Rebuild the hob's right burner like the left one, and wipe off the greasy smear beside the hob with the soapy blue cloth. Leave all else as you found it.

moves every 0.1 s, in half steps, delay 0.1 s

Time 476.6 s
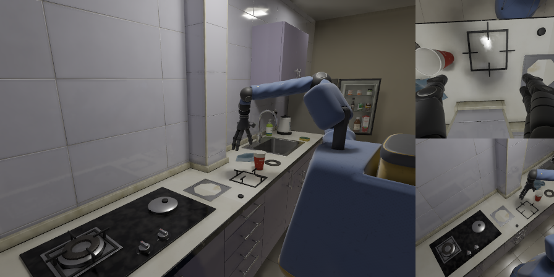C514 R562602615500600500431500428152t500408677i515590678m485590678e667500587

R501496497
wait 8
R497498495t500501500i500499500m500499500
R483498484t500509500i500491500m500491500
R471498472t500512500i500488500m500488500
R465496468t500511499i500489499m500489499
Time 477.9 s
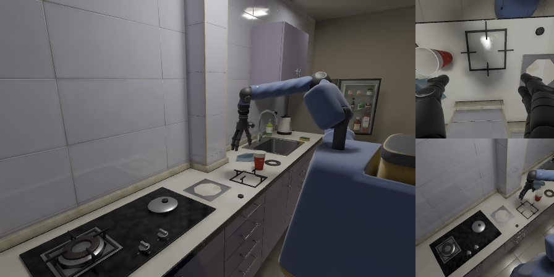C514 R560603613500600500431500428147t500414677i515584679m485584679e666499587

R466496470t500508499i500490499m500490499
R479498479t500506500i500489500m500489500
Rt500506500i500488500m500488500
Rt500506500i500488500m500488500
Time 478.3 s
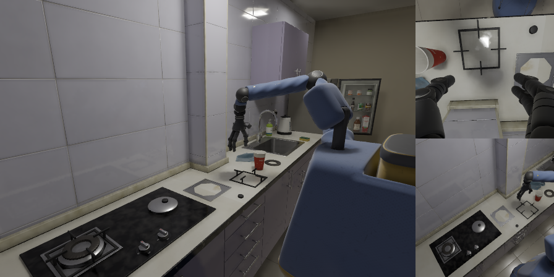C514 R554603609501600500431501428121t500425677i515569678m485569678e661498586

Rt500507500i500488500m500488500
Rt500508500i500488500m500488500
Rt500509500i500488500m500488500
R500494496t500509500i500488496m500488496
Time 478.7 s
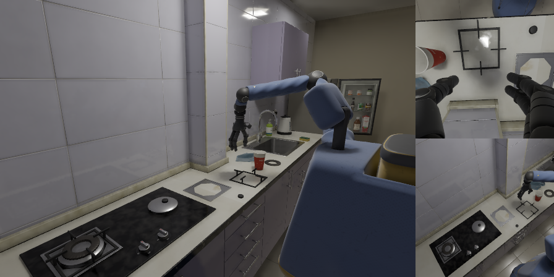C514 R554603609500600500431500428097t500435677i515554678m485554678e661498586

R499492494t500509500i500488491m500488491
Rt500510500i500487484m500487484
Rt500510500i500488487m500488487
Rt500511494i500490492m500490492
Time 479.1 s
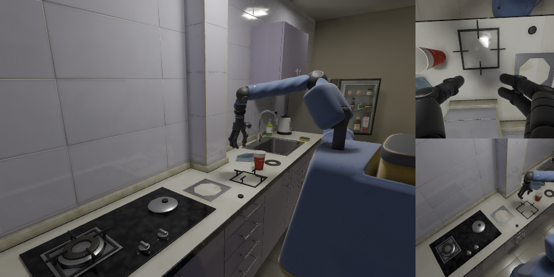C514 R554602608500600500431500428067t500446677i515536665m485536665e661497586

Rt500512488i500497497m500497497
Rt500512484i500497499m500497499
Rt500512488
Rt500507497
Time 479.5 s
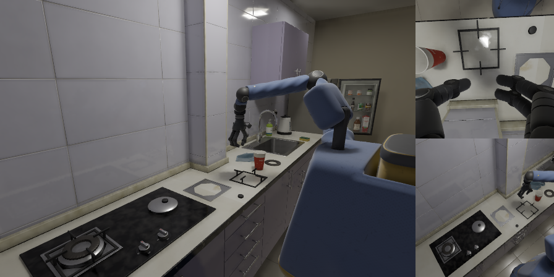C514 R554602608500600500431500428045t500463662i515530660m485530660e661497586

R500494496t500501504i500495498m500495498
R500486496t500495503i500499500m500499500e499498507
R501478497t500500496i500501500m500501500e499488507
R499474498t500503495i500502501m500502501e498480505
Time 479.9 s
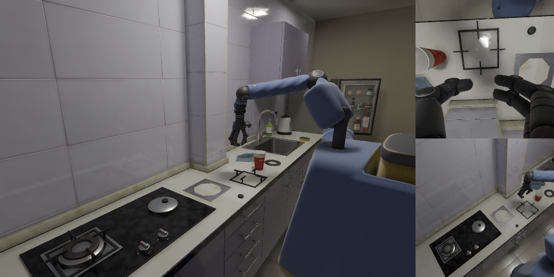C514 R554600608500600500431500428040t500464663i515527659m485527659e661497586

R498468496e498474505
R500460496t500503499e500468504
R501454497t500502500e499462503
R501450497e498460501
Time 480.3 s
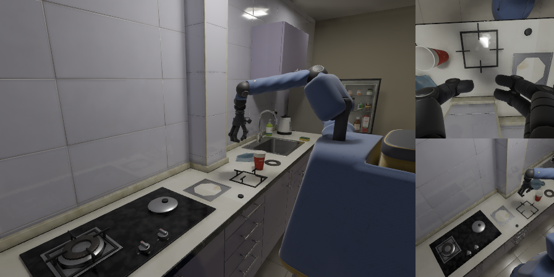C514 R554593608500600500431500428037t500469658i515529660m485529660e661490586

R500446496e498458501
R500450496e498460501
R499456498e499462503
R499456498e497462504
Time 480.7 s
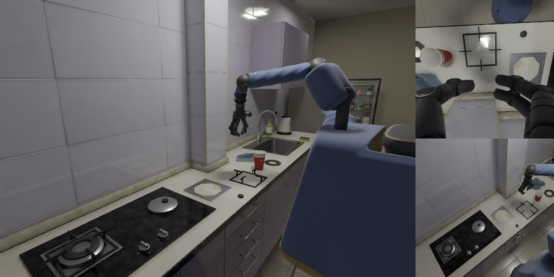C514 R554583608500600500431500428037t500469659i515529660m485529660e661481585

R501454497e499462503
R500458496e500464504
R500458496e498464505
R498454496e498462505
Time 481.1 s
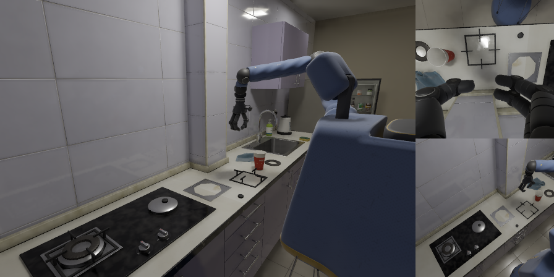C514 R554574608500600500431500428037t500469659i515529660m485529660e661472585

R500452496e499460503
R500456496e499462503
R501458497e500464504
R501456497e498464505
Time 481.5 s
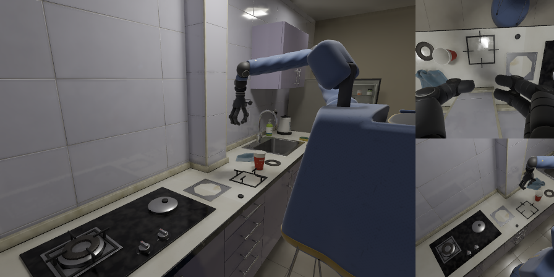C514 R554565608500600500431500428037t500469659i515529660m485529660e661462585

R500454496e498462505
R500452496e499460503
R500454496e499462503
R500456496e497464504
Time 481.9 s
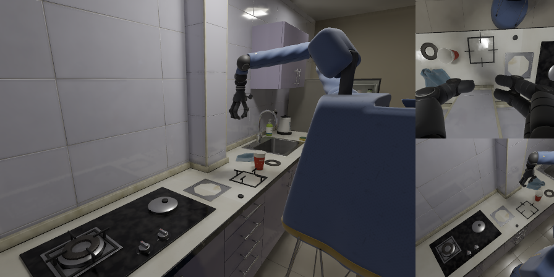C514 R554556608500600500431500428037t500469659i515529660m485529660e661453585

R499458498e498466505
R499458498e498464505
R500456496e500462504
R500452496e499460503
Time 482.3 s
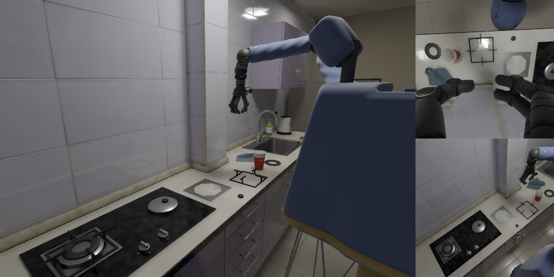C514 R554547609500600500431500428037t500469659i515529660m485529660e661444585

R500454496e499462503
R500458496e498464505
R500458496e498464505
R500454496e500462504
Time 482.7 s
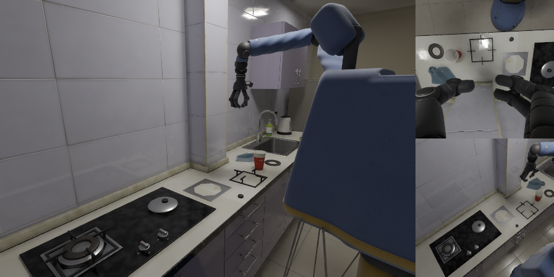C514 R554537608500600500431500428037t500469659i515529660m485529660e661435585

R500452496e499460503
R500452496e499460503
R500456496e498464505
R500456496e498464505
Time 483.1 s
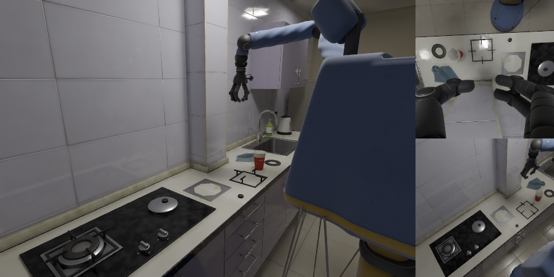C514 R554528608500600500431500428037t500469659i515529660m485529660e661426585

R501456497e497462504
R501454497e499462503
R500454496e499464503
R500458496e497466504
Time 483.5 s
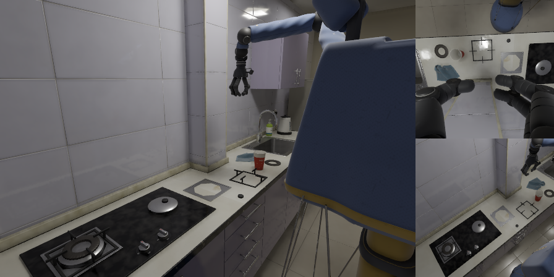C514 R554519609500600500431500428037t500469659i515529660m485529660e661417585

R500460496e498466505
R498460496e498466505
R498464496e499468507
R500472496e498472510
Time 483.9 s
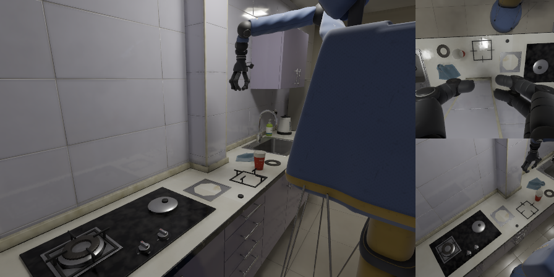C514 R554511609500600500431500428037t500469659i515529660m485529660e661408585

R500478496e499480507
R500484496e500492504
hold
hold
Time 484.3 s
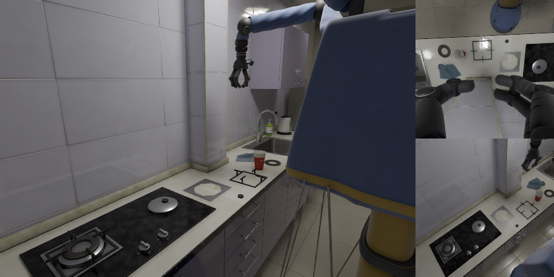C514 R554507609500600500431500428037t500469659i515529660m485529660e661403586

hold
hold
B500503503
B501512511
B502526523
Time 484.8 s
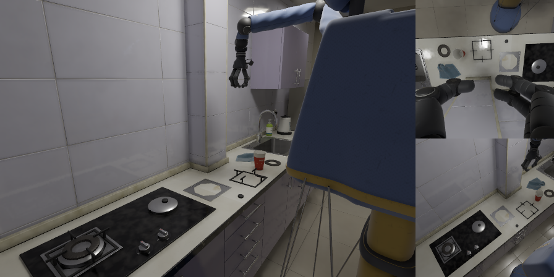C514 R553507608500600500431500427037t500469659i515529660m485529660e660403586

B503540536
B504550546
B504557552
B504559554
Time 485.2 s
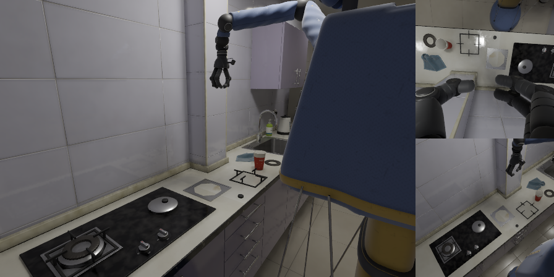C514 R517507585500600500440500420037t500469659i515529660m485529660e631402578

B504558552
B503552547
R513496505 B503542539
B502529528
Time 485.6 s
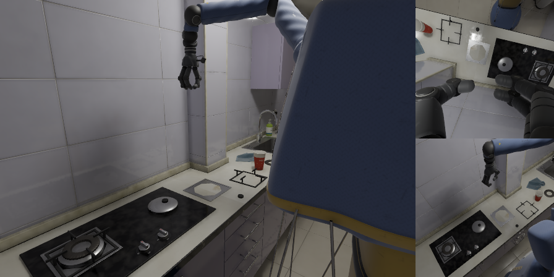C514 R478507551501600500453501412037t500469659i515529660m485529660e592403561

B501515514
hold
hold
hold
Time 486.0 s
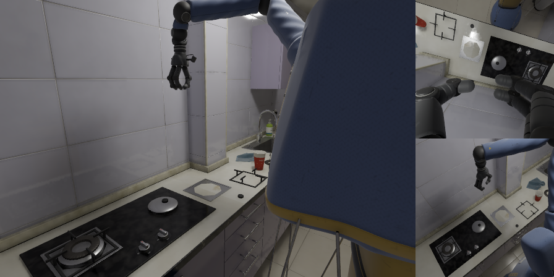C514 R470507542501600500456500410037t500469659i515529660m485529660e579403554

hold
hold
R498496490
hold
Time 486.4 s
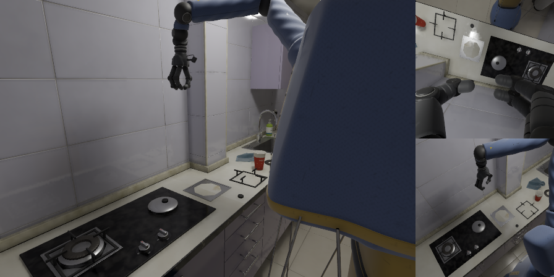C514 R469507542501600500456500410037t500469659i515529660m485529660e578403553

R506496504
R507496506
R509494505501502502500
R509494505
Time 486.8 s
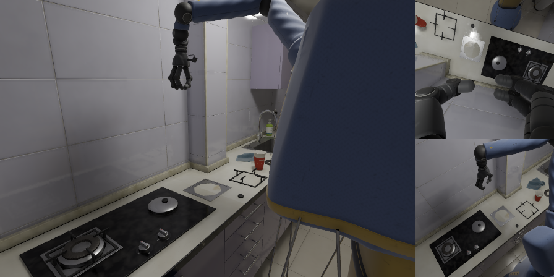C514 R471507544500600500456500410037t500469659i515529660m485529660e579403554

R510492506501502502500
R509492509500502504500
R512492512500502504500e523504507
R517490516500504504500e524500504
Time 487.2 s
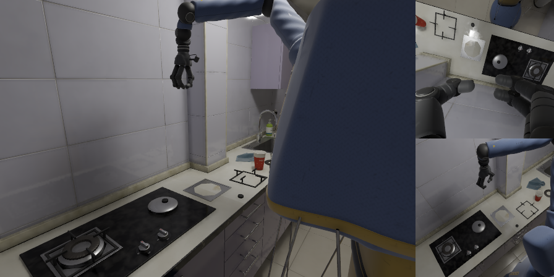C514 R472506546498600500455499411037t500469659i515529660m485529660e583404555

R518488518502504504500
R518490520502504504500
R519492522500504504500
R522490523501504506500e537508509
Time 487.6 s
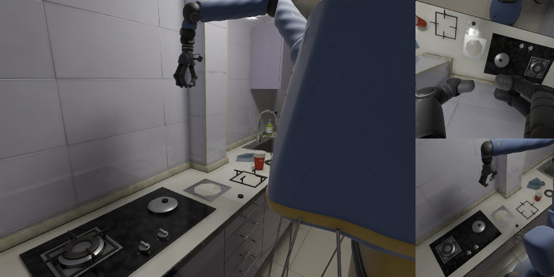C514 R476505551495600500452498412037t500469659i515529660m485529660e589404556

R525490524501504506500e541506507
R525490524501504506500e540508510
R525492526501504506500e541512512
R527492525499506507500e545514512
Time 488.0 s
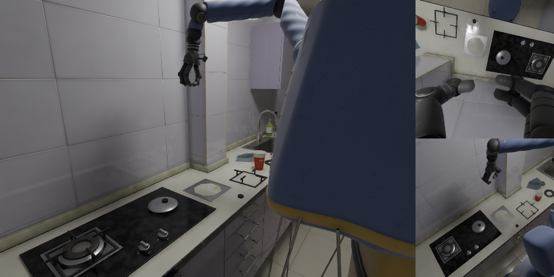C514 R481503558490600500450495414037t500469659i515529660m485529660e598405558

R528492526499506507500e548516513
R529492528500506509500e550518512
R531496527500504509500e550522512
R532496525500504509500e553524513
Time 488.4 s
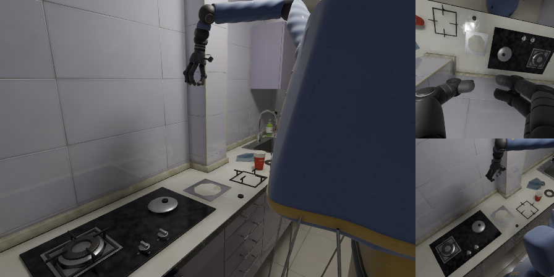C514 R486502565484599500446491416037t500469659i515529660m485529660e609407560

R532498525500506509500e553526513
R531500523498506510500e553528513
R531500523498506510500e555532514
R531502523498506510500e555536514
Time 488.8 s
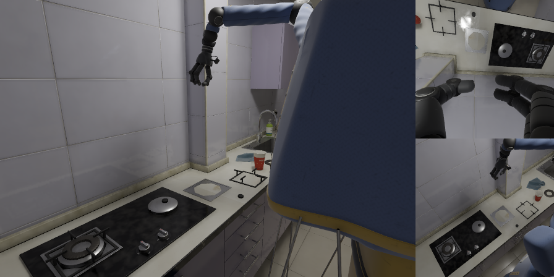C514 R493503571477597499444486418037t500469659i515529660m485529660e621412562

R530506521498504510500e555540514
R528508518496504511500e553542514
R527510516496504511500e553544514
R525512515496504511500e553548514
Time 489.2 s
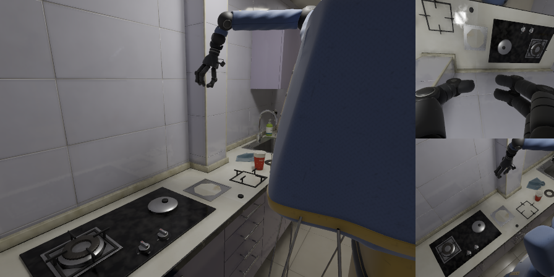C514 R499505576470595498442480421037t500469659i515529660m485529660e633420564

R523514511497504512500e553554513
R520514508495504513500e551558514
R519516507494504512500e547560515
R515518504494502512500e543562515
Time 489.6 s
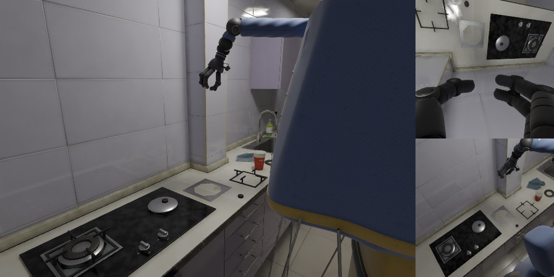C514 R503508579461592495442471423037t500469659i515529660m485529660e645430566

R511522499495502513500e542564513
R508524498497502512500e539564512
R510524498496502511500e532564511
R510528498495502509500e530566512
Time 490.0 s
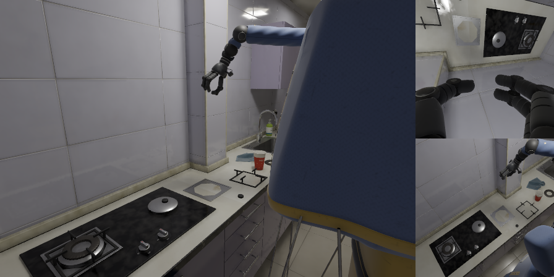C514 R505514580453588493444464425037t500469659i515529660m485529660e654442569

R509530496496500506500e526564512
R508532494496500506500e523564511
R506534495496500506500e520564510
R504534494498500505500e516560510
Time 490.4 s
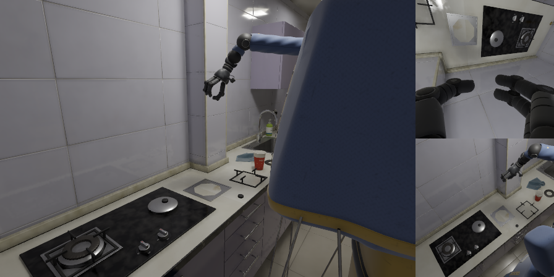C514 R507521580448585490446458427037t500469659i515529660m485529660e659455571

R503540492497502504500e511560510
R502550495495504503500e507562510
R502560499491504500500e503564512
R500570504490506498500e500568513
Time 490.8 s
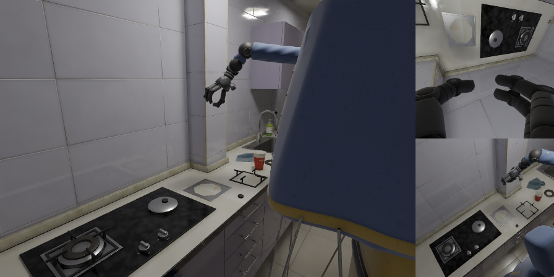C514 R507531579445583488446454430037t500469659i515529660m485529660e662467573

R499578503489508496500e493562512
R497580499491508495500e494558512
R495582494491508495500e487558510
R491582486490508494500e484554512
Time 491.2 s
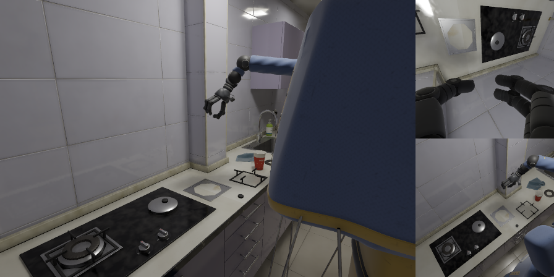C514 R507549580447583484441450436037t500469659i515529660m485529660e661481576

R490580483492506493500e477552513
R488580479492504493500e475552512
R484580476492504493500e473550513
R483578473492502493500e470546512
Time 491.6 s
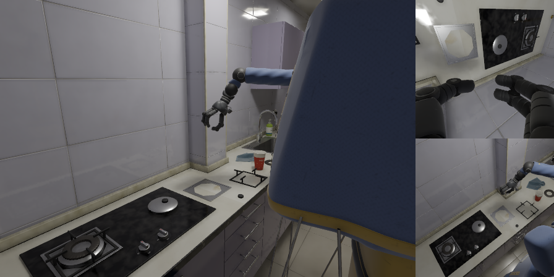C514 R504567577450584480436449442037t500469659i515529660m485529660e655494579

R480574467495500494500e468544511
R478574464496500491500e461542512
R477570462496500491500e455540513
R477566462496500491500e459532511
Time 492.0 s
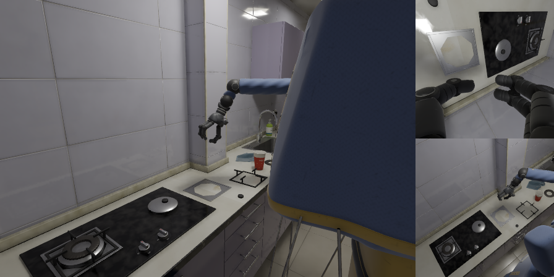C514 R500584571455586476433450445037t500469659i515529660m485529660e648504581

R479566461498498490500e456534510
R478560459498498492500e452530510
R480558458500496491500e453526509
R481556460500496491500e449524509
